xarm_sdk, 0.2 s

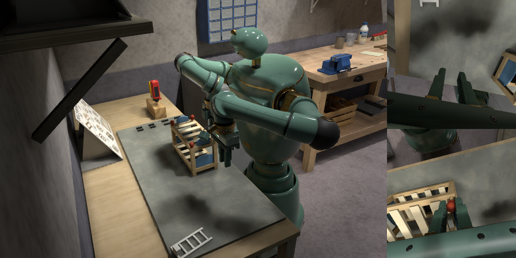R 397 111 191, 0 0 -100, 1 100 0, 17. L 462 309 199, 0 1 -100, -1 -100 -1, 24. Base. Camera 852 991 763, -33 -81 -48, -91 41 -7
right.set_servo_cartesian([396.9, 110.7, 191.4, -179.9, 0.1, 179.6])
right.set_gripper_position(132)
left.set_servo_cartesian([462.5, 308.9, 199.1, -179.5, 0.1, -0.6])
left.set_gripper_position(185)
base.move(0.0, 0.0, 0.0)

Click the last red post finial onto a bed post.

right.set_servo_cartesian([397.9, 111.7, 190.0, -180.1, 0.3, 179.6])
right.set_gripper_position(0)
left.set_servo_cartesian([462.3, 308.7, 199.4, -179.5, 0.0, -0.6])
base.move(-0.1, 0.0, 0.0)
